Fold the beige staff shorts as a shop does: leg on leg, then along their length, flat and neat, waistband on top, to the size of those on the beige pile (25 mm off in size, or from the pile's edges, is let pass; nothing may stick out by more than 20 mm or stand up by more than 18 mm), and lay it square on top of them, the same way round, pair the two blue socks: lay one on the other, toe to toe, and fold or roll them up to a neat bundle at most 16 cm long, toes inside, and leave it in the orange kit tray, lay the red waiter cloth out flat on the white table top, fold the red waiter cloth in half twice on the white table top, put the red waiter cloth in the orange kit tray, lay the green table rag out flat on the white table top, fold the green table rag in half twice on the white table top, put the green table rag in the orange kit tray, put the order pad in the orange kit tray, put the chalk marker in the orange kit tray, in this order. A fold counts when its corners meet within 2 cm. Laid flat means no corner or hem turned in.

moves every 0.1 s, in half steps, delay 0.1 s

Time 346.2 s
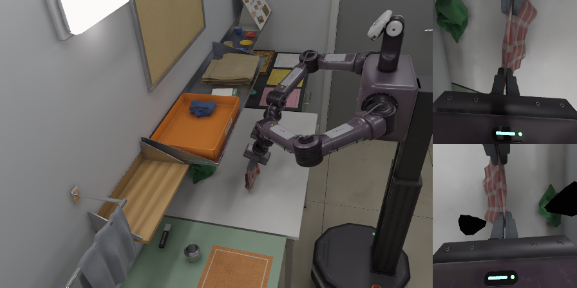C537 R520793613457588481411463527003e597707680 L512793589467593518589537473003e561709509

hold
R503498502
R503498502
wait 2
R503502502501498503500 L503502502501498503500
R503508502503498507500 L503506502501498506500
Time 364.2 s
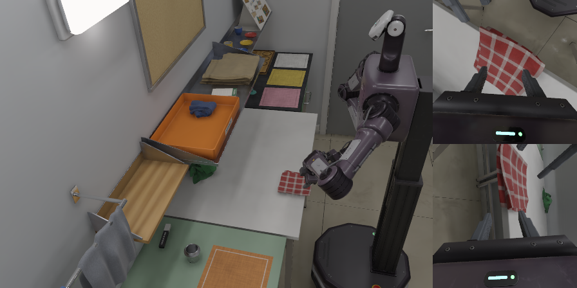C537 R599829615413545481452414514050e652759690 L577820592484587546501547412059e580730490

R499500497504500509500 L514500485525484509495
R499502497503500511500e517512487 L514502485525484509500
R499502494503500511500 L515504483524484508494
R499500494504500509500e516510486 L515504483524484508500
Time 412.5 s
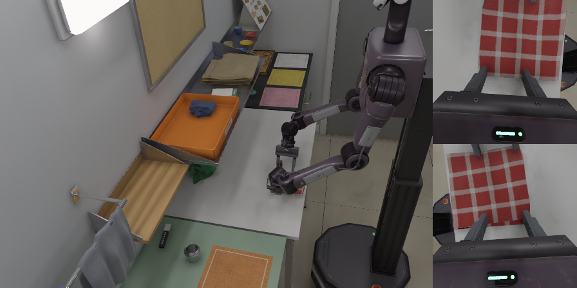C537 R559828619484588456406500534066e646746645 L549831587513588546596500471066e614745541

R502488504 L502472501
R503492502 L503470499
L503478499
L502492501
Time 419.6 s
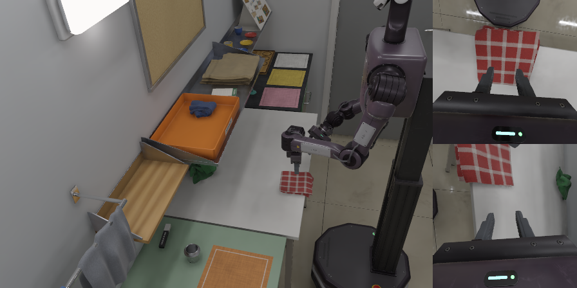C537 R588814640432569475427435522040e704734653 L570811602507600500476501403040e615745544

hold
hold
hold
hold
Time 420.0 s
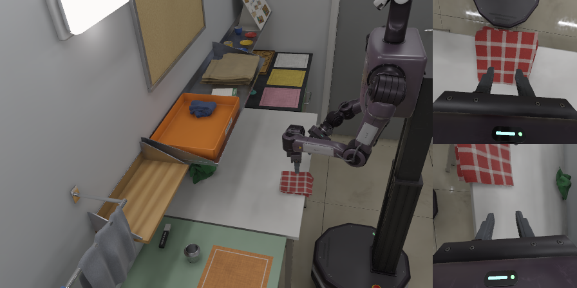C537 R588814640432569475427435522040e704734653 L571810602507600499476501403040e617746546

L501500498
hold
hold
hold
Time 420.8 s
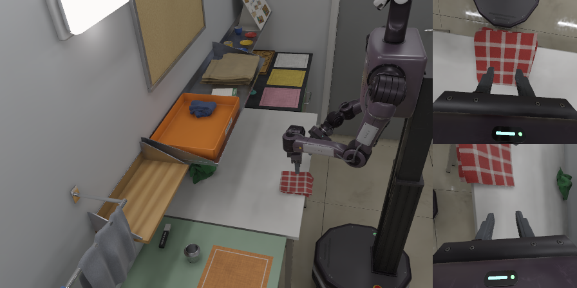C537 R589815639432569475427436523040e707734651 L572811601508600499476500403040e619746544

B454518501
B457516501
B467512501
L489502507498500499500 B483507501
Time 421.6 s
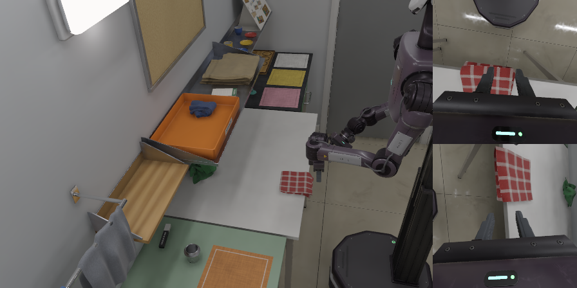C537 R609814623432569475427435522040e725735636 L592811585507600499477500403040e638746529

hold
hold
hold
hold
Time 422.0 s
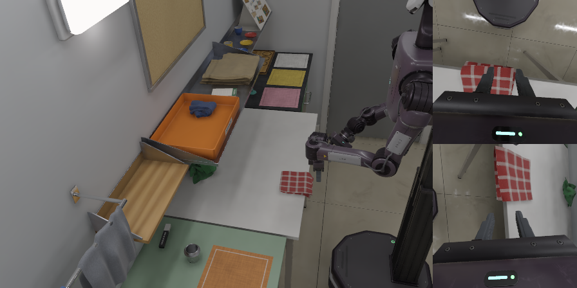C537 R610814622432568475427435522040e726734636 L593810584507600499477501403040e639746529

hold
hold
R504500498 L504498498504498500500
R503500495501500503500 L506500494506496501500
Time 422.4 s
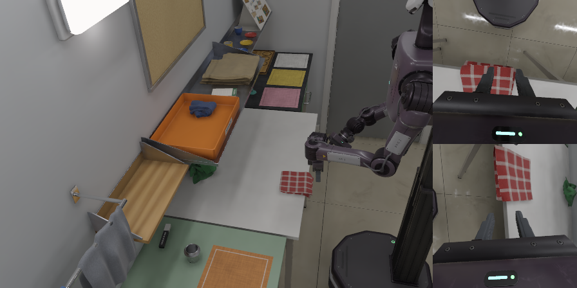C537 R609814623432569475427435522040e726734636 L592811585507600499477500403040e639746529

R500504493503500507500 L504502490512494503500e513506461
R498506492504500509500 L502504489520490503500e520506444
R498508492504500509500 L498504487524488503500e519502432
R498510492504502509497 L498504487526486504497
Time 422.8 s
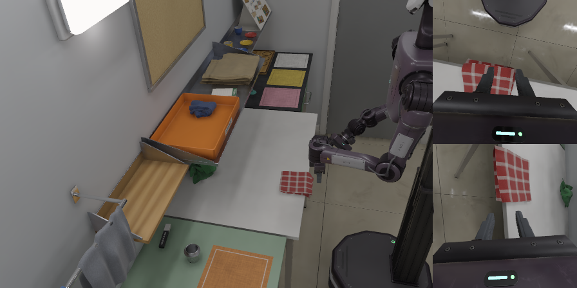C537 R609815622429566476430432521040e726735635 L593811583506600508482509402040e642747521

R496510491504502512500 L500506488527486505500
R496510491504500512500 L502506489527486505500
R498510492504500512500 L500506488527484505500
R498510492504500512500 L500506488527484505500
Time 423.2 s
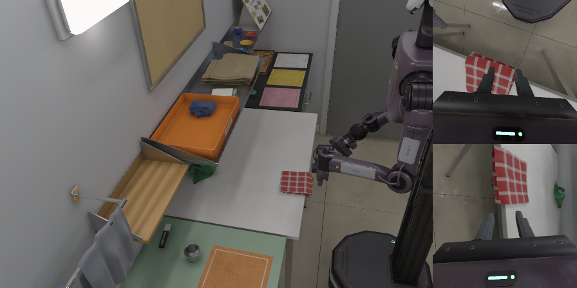C537 R608818620424561478436426519037e725735633 L592813581501596528492528404037e646746505

R498510492503500511500 L498506487527486505500
R495510492503502511497 L497508489526486504500
R496510491504502512500 L499508490526486504500
R498512492504500512500 L500508488526486504500
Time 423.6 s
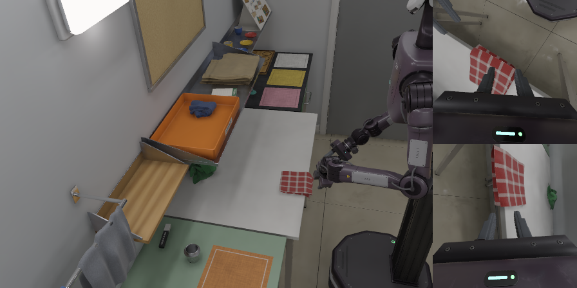C537 R607820618418554480442420518034e724736631 L592814579494588546501546411037e653743495

R498512492503500511500 L499508490526486504500
R498510492503500511500 L499510490526486504497
R497510493504500512500 L497510489525486506500
R497510493504500512497 L499510490525486506500e532496501
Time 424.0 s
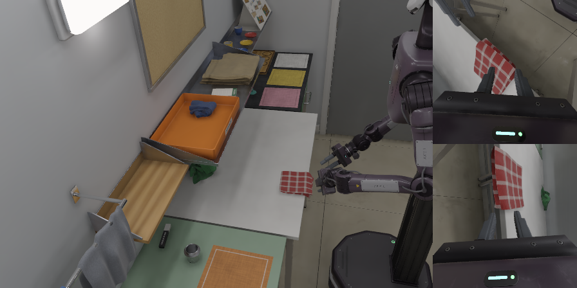C537 R606823616414547482450415516034e721738630 L591816576486577562509563423037e660741491

R496510491503500511500 L499510490526486504500e529498506
R498512492503502511500 L499510490526486504500
R498512492504502512500 L497510489526486504500
R495510492504500512500 L497510489525486506500
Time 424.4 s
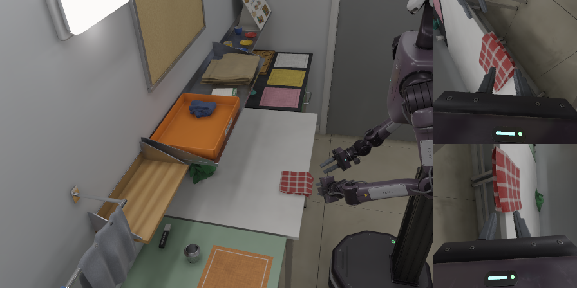C537 R605825615410540483458410513031e718739628 L590819574476564573514577438034e666741492

R497510493503500511500 L499512490525486506500
R498510492504500512500 L496512491524486503500
R498510492504500512500 L496512491524486503497
R497510493503502511500 L496512491526486504500
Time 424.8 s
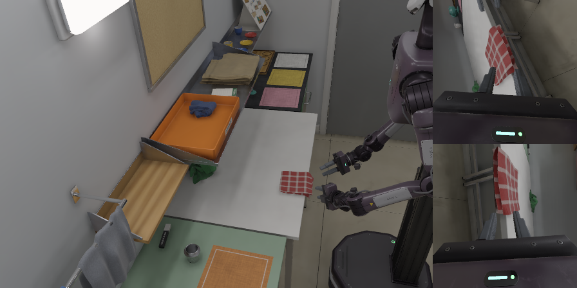C537 R604828613407532485466407511031e713742627 L589822572466548581517588455034e667741494

R497512493503502511500 L496514491523486505500
R498512492504500512500 L494514491523488505500
R498510492505500510500 L495516492524488503500
R497510493504500509500 L495514492524488503500
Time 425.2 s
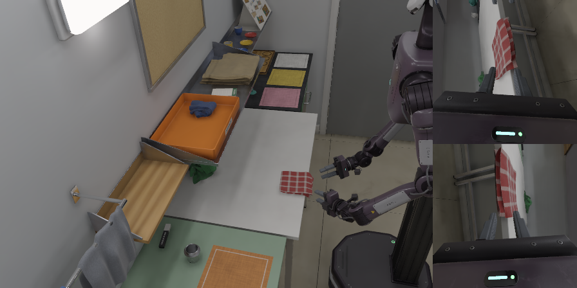C537 R603831611404524486475404508031e707744626 L588825570456531584518595474031e664743497

R497510493503500511500 L497514493521488504500
R499508494504500509500 L497512493517490503500
R500504496501500506500 L499508494512494503500
R502502497501500503500 L500504496506496501500
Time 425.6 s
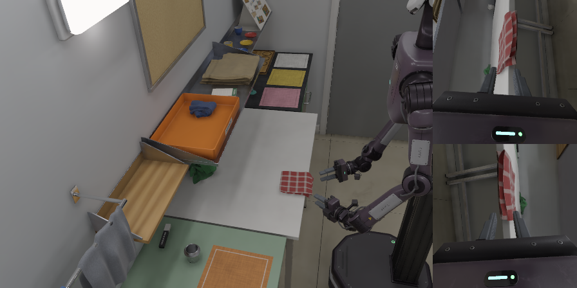C537 R602833610402517487482402505031e701746625 L586828568448517584517598491031e655745501

L501500498502498501500
hold
hold
hold
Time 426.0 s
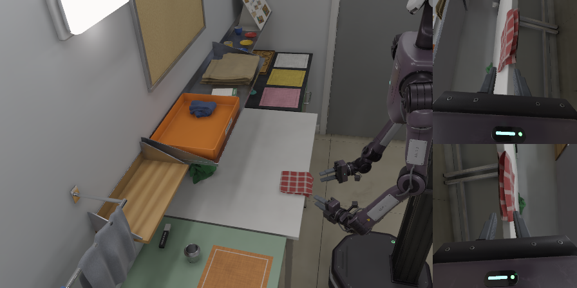C537 R602833609402516487483402505031e700746625 L586829567447514583516598495031e653745502

hold
hold
L493504519500500500493
L486506538
L480504544
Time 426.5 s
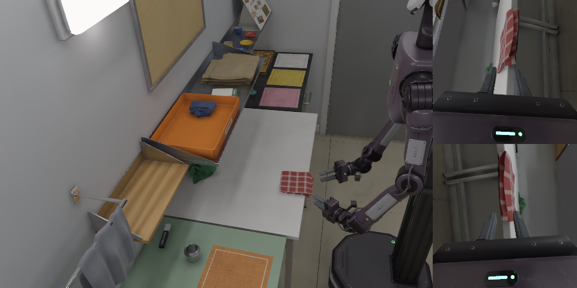C537 R602833609402516487483402505031e700746625 L585829570447513584516599495031e652746504

L481504538
L488502528
L496502518
L502502515
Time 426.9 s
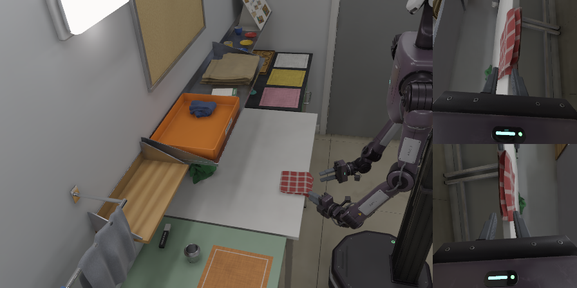C537 R602833609402516487483402505031e700746625 L581830578447514584517598495024e647747509

L506500518
L507500516
L505500515
L504500509
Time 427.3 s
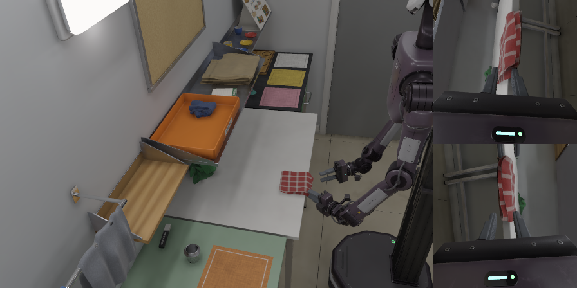C537 R602833609402516487483402505031e700746625 L582831581447514583516598495024e646747511

hold
R500498500
hold
L503500499
L503504499
L502508501
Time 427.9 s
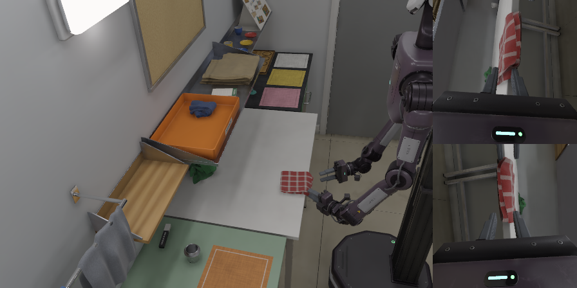C537 R602833609402516487483402505031e700746625 L582831582447514583517598494024e646747512

L500508500
L500506500
hold
L503500499
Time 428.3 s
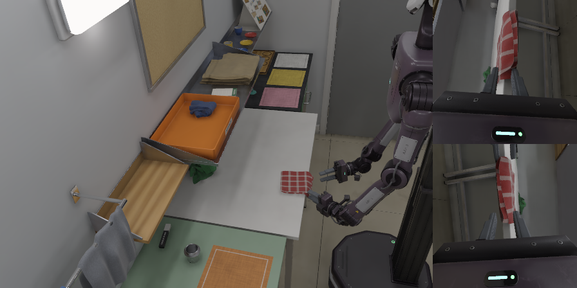C537 R602833609402516487483402505031e700746625 L582833582447514583517598494024e643747514

hold
hold
hold
L499498490500500500510
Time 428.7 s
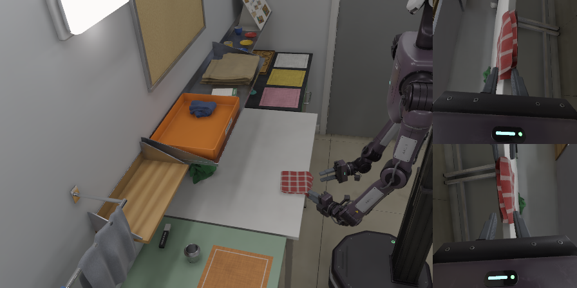C537 R602833609402516487483402505031e700746625 L582833582447514583517598494024e643747514

L500496481
L500496477
L500498481e493498496
L500498488
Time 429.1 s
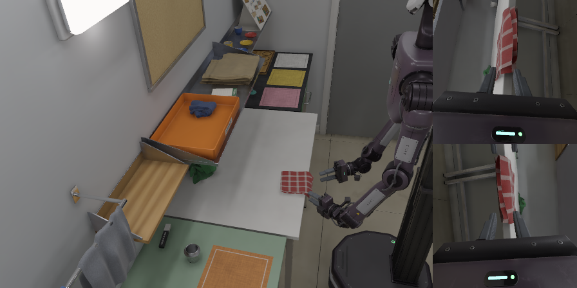C537 R602833609402516487483402505031e700746625 L582833578447514583517598494034e643746511

hold
hold
hold
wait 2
L504506505
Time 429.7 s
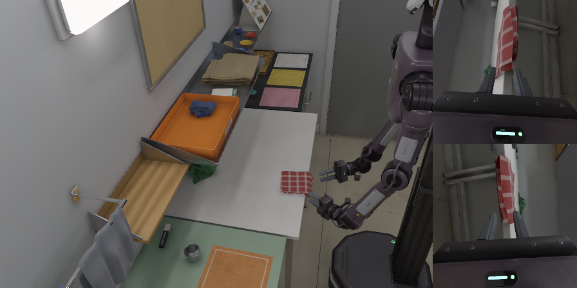C537 R602833609402516487483402505031e700746625 L582833577447514583517598494034e643746511

L507512511
L507508519
L507504523
L510502522
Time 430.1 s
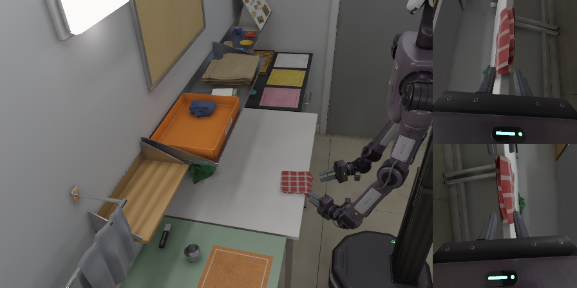C537 R602833609402516487483402505031e700746625 L583834579447513584517598495034e640746514

L507500519
L504498509
hold
hold
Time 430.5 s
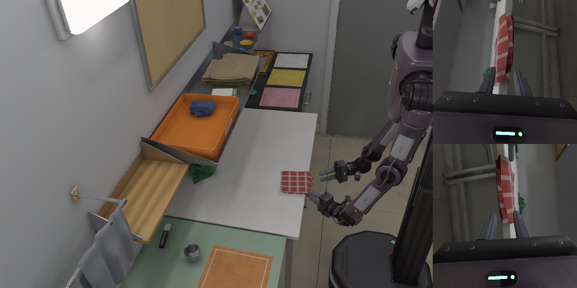C537 R602833609402516487483402505031e700746625 L584835583447514583517598495034e640746517

L503498499500500500488
L502496501500500500480
L500494500
L501492498500500500466
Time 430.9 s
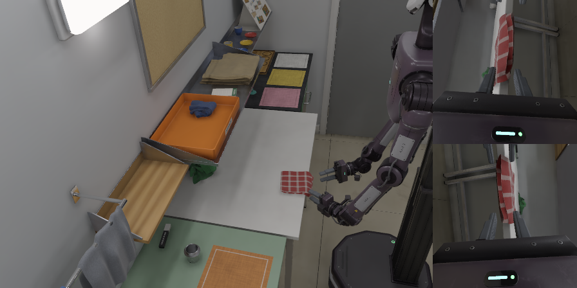C537 R602833609402516487483402505031e700746625 L584834583447514583517598495034e641746516

L501492498
L500494500
hold
L502498501
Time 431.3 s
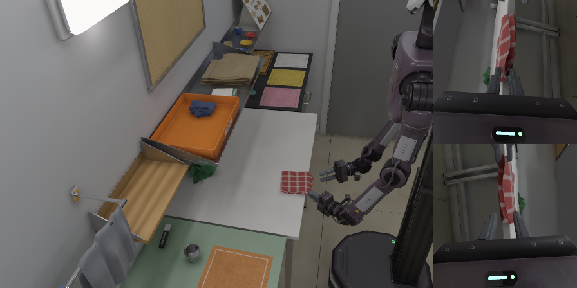C537 R602833609402516487483402505031e700746625 L583833583447514583517598494007e643747515

hold
hold
hold
L502494501
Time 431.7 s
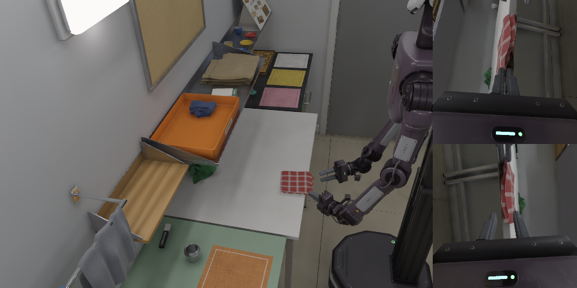C537 R602833609402516487483402505031e700746625 L583832583447513584516599495003e643747515

L499484502
L496474502
L495468504
L495474504
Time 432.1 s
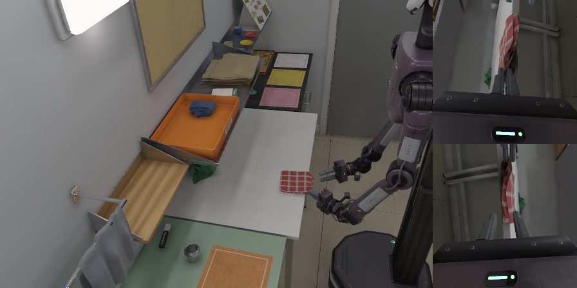C537 R602833609402516487483402505031e700746625 L582829584447514583517598494003e649747512

L495480504
hold
hold
L502498501
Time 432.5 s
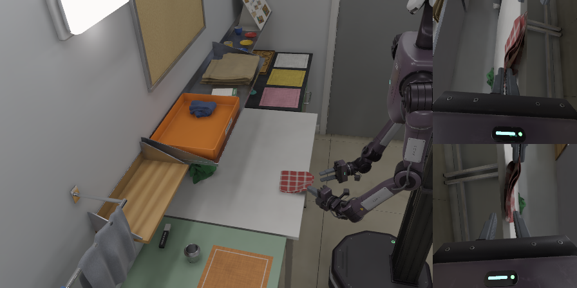C537 R602833609402516487483402505031e700746625 L581825584447514583517598494003e653747511

hold
hold
L506508499
L508518495
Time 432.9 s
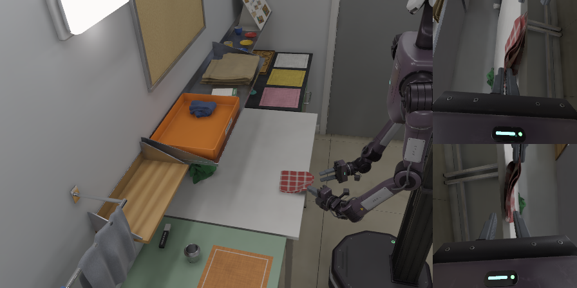C537 R602833609402516487483402505031e700746625 L581825584447514583517598495003e653747511

L508524495
L508526495500500500513
L507518497
hold
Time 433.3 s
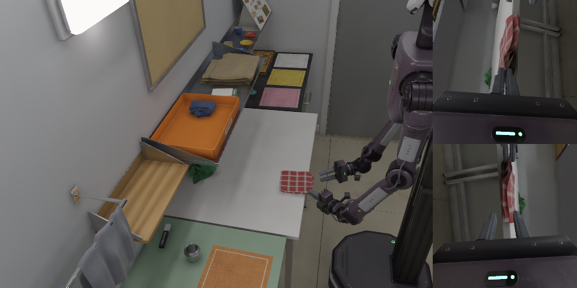C537 R602833609402516487483402505031e700746625 L583831583447514583517598495003e647747513

L502496501
L500490500
L500490500
L503494499
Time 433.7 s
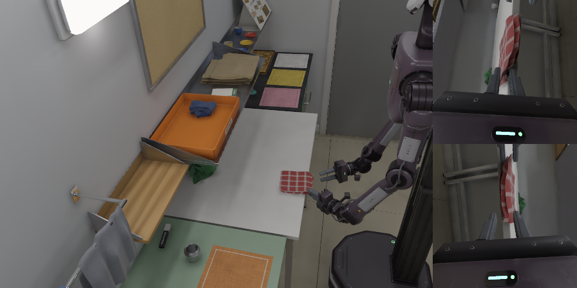C537 R602833609402516487483402505031e700746625 L583830583447514583517598495016e647747513

L506498499
L509500496
L511498497
L511498497e504500505
